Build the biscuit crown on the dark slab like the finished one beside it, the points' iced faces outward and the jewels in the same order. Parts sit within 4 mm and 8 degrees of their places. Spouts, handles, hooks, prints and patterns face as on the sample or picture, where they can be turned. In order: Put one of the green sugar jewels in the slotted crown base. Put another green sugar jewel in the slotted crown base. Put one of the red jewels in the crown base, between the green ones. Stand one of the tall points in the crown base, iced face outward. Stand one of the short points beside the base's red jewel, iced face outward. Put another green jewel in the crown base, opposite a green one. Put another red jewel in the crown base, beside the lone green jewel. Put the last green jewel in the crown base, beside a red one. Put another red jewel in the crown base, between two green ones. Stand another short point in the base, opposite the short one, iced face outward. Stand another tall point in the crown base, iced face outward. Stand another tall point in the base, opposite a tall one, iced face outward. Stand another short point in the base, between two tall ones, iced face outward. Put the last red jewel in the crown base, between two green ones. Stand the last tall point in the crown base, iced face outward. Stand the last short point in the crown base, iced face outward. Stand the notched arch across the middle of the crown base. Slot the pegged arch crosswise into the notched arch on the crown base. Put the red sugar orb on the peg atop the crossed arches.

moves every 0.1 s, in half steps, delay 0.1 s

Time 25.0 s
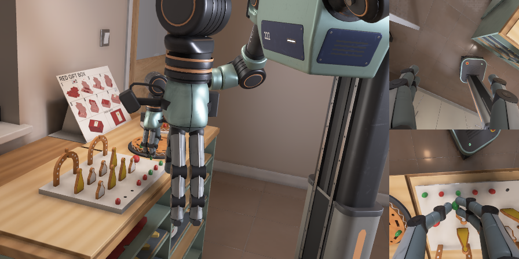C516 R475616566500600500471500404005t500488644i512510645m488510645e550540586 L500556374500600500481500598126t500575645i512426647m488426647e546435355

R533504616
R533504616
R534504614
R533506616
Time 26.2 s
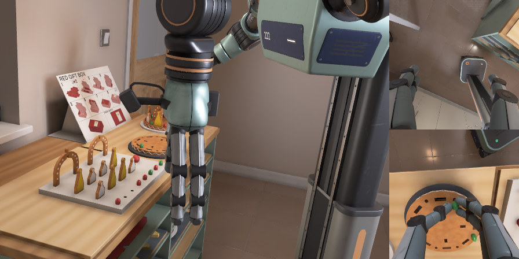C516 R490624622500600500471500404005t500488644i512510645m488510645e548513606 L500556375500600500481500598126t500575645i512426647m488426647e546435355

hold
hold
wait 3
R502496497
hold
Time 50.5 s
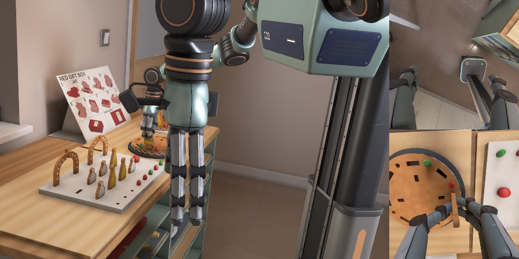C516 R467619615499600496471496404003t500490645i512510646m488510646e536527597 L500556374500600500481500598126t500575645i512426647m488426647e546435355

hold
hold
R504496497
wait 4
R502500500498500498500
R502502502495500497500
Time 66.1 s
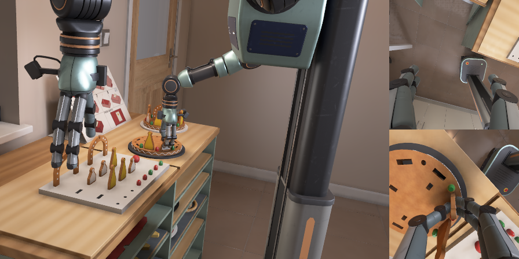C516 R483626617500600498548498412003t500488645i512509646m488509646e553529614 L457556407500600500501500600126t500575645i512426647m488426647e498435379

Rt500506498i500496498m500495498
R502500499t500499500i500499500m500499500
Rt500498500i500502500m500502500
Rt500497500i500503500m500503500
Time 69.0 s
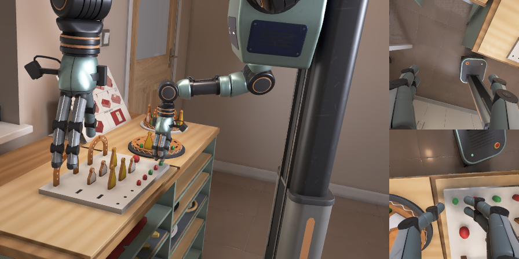C516 R482625583500600500471500404036t500473645i512526647m488526647e560548590 L457556407500600500501500600126t500575645i512426647m488426647e498435379

R501518502t500512500i500488500m500488500
R501526502t500512500i500488500m500488500
R500526500t500512500i500488500m500488500
R502520499t500503499i500497499m500497499
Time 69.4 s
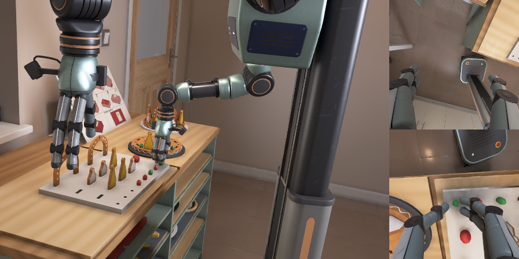C516 R482629583500600500471500404016t500483646i512516647m488516647e559549588 L457556407500600500501500600126t500575645i512426647m488426647e498435379

R503510501t500503500i500497500m500497500
Rt500502499i500498499m500498499
Rt500506499i500495499m500495499
Rt500508497i500493498m500493498
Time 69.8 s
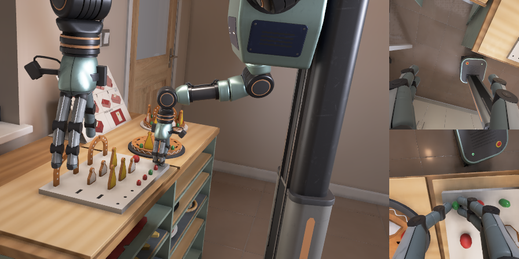C516 R482631583499600500471500404009t500487645i512513646m488513646e558550587 L457556407500600500501500600126t500575645i512426647m488426647e498435379

Rt500508497
Rm500494498
R502498499t500507497
R502490499
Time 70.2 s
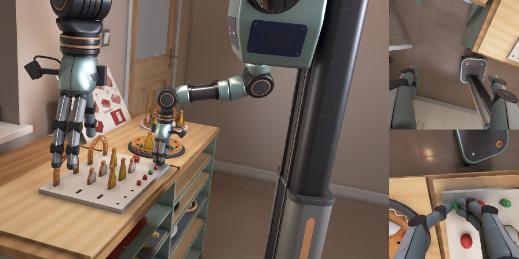C516 R482631583499600500471500404005t500489645i512510646m488511646e558550587 L457556407500600500501500600126t500575645i512426647m488426647e498435379

R502478499
R501456502
R500436506
R496420518
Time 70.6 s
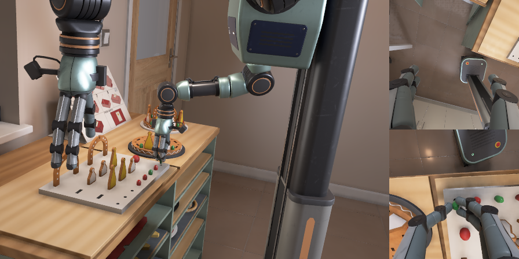C516 R482625583499600500471500404005t500489645i512510646m488511646e559548589 L457556407500600500501500600126t500575645i512426647m488426647e498435379

R490412536
R481418556
R473432576
R466454592
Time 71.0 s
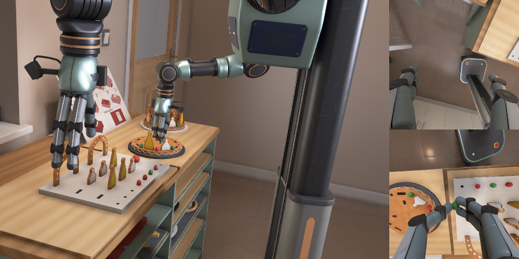C516 R479608592499600500471500404005t500489645i512510646m488511646e556536607 L457556407500600500501500600126t500575645i512426647m488426647e498435379

R463474601
R460488605500500500500
R461494606
R462498610
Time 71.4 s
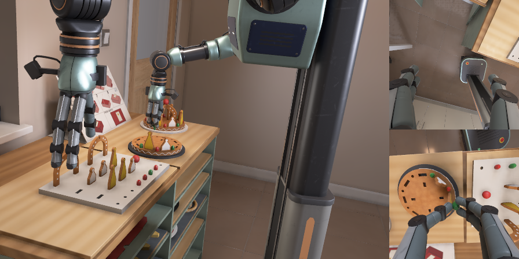C516 R470603613500600500471500404005t500489645i512510646m488511646e547520621 L457556407500600500501500600126t500575645i512426647m488426647e498435379

R462500608
R462512604
R466526596
R473550581
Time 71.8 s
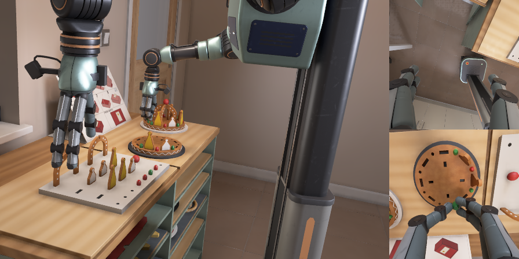C516 R462605635500600499471499404005t500489645i512510646m488511646e539523620 L457556407500600500501500600126t500575645i512426647m488426647e498435379

R477570569
R481576552
R486566537
R492546520
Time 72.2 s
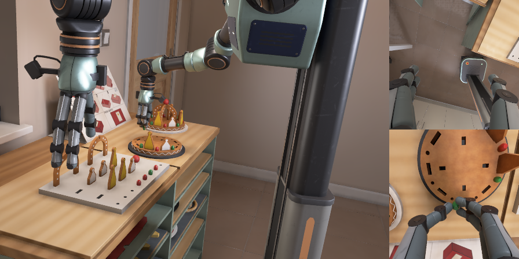C516 R457618648500600499471499404005t500489645i512510646m488511646e524533611 L457556407500600500501500600126t500575645i512426647m488426647e498435379

R498526507
hold
R504502499
R502498499
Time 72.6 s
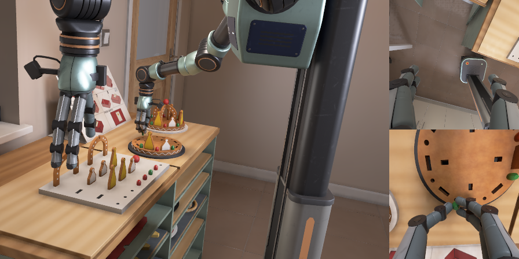C516 R456623650500600500471500404005t500489644i512510646m488511646e517535608 L457556407500600500501500600126t500575645i512426647m488426647e498435378

hold
hold
hold
hold
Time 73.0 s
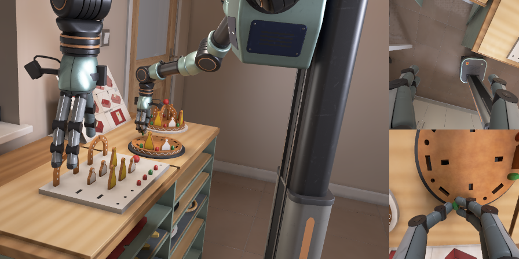C516 R456624650500600500471500404005t500489644i512510646m488511646e517535608 L457556407500600500501500600126t500575645i512426647m488426647e498435378

hold
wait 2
R502500499
R502504499
R501508497499500503500
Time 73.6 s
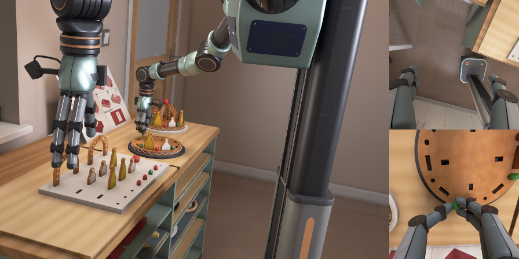C516 R456624650500600500471500404005t500489644i512510646m488511646e517535608 L457556407500600500501500600126t500575645i512426647m488426647e498435378

R501510497
R502510499
R502510499
R502510499
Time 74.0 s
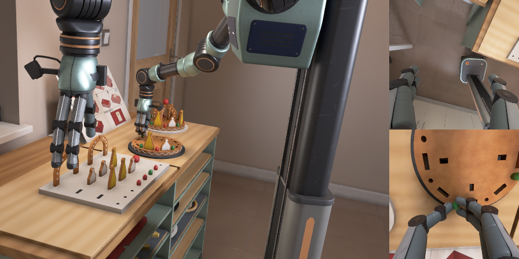C516 R456626650499600500471499404004t500489644i512510646m488511646e515535607 L457556407500600500501500600126t500575645i512426647m488426647e498435378

R502498499
hold
hold
R502498499
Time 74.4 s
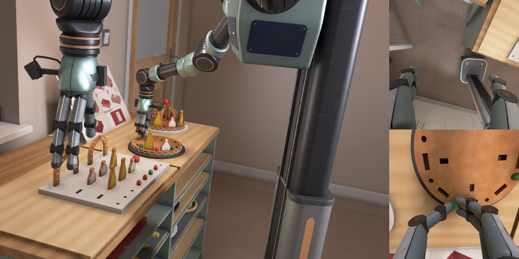C516 R456626650499600500471499404004t500490644i512510646m488511646e515535607 L457556407500600500501500600126t500575645i512426647m488426647e498435379

hold
hold
R501496497
R501492497
